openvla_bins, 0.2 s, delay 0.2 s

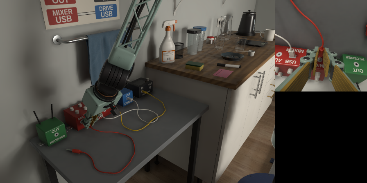R -216 138 935, -41 57 71, -68 34 -66, 13. Camera 584, -3 -90 -43

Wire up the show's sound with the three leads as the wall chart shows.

125 127 130 128 128 128 0
